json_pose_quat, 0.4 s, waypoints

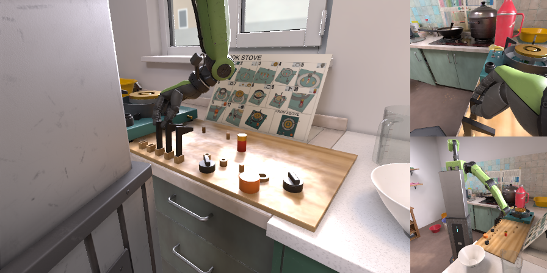R 3 -459 903, 23 53 -82, 93 -38 1, 9, tips 15 35 125, 24 59 126, 7 58 126, -10 41 66. Base. Camera -321 99 1097, 31 -88 -35, -95 -33 -2
{"arm": {"position": [0.003, -0.459, 0.903], "rotation": [0.162, -0.791, -0.533, -0.253], "gripper": 0.009, "thumb": [0.015, 0.035, 0.125], "index": [0.024, 0.059, 0.126], "middle": [0.007, 0.058, 0.126], "ring": [-0.010, 0.041, 0.066]}, "base": [0.000, 0.000, 0.000]}

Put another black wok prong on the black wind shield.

{"arm": {"position": [0.003, -0.459, 0.901], "rotation": [0.161, -0.792, -0.531, -0.253], "gripper": 0.000, "thumb": [0.015, 0.042, 0.123], "index": [0.024, 0.053, 0.126], "middle": [0.006, 0.053, 0.124], "ring": [-0.010, 0.041, 0.065]}}
